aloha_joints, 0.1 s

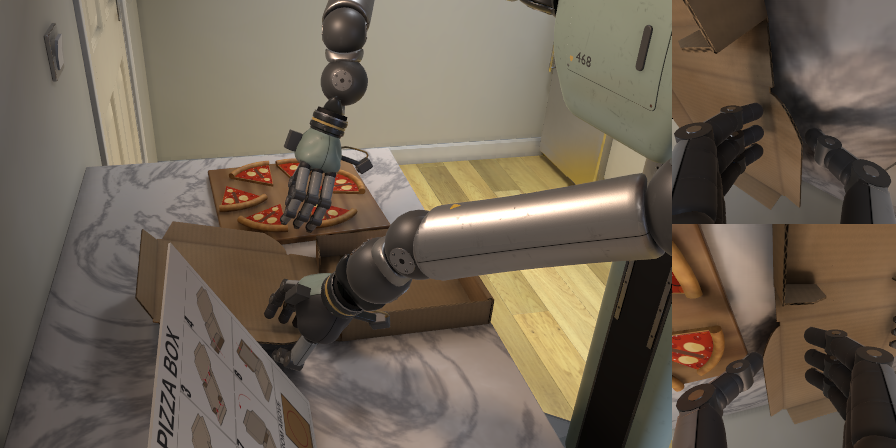R joints 106 51 -125 120 -44 -20 65, 548 -198 88, 43 19 -88, 3 97 22, 40, tips 0 -30 145, 23 28 146, 0 28 147, -23 28 146. L joints 85 36 -114 93 -22 -4 37, 635 40 39, 36 -55 -75, 37 82 -43, 40, tips 0 30 145, 23 -29 147, 0 -28 146, -23 -28 147. Torso joints 782. Base. Camera 821 768 667, -29 -81 -51, -94 33 1
[1.491, 0.621, -1.983, 1.617, -0.392, -0.062, 0.645, 0.32, 0.000, 0.030, 0.145, 0.023, -0.029, 0.147, 0.000, -0.028, 0.146, -0.023, -0.028, 0.147, 1.844, 0.897, -2.174, 2.097, -0.767, -0.356, 1.141, 0.32, 0.000, -0.030, 0.145, 0.023, 0.028, 0.146, 0.000, 0.028, 0.147, -0.023, 0.028, 0.146, 0.782, 0.000, 0.000, 0.000]

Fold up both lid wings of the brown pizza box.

[1.494, 0.570, -1.977, 1.560, -0.414, -0.056, 0.664, 0.32, 0.000, 0.030, 0.145, 0.023, -0.029, 0.147, 0.000, -0.028, 0.147, -0.023, -0.028, 0.147, 1.776, 0.952, -2.172, 1.969, -0.571, -0.298, 0.912, 0.32, 0.000, -0.029, 0.145, 0.023, 0.027, 0.146, 0.000, 0.028, 0.146, -0.023, 0.027, 0.146, 0.783, 0.000, 0.000, 0.000]
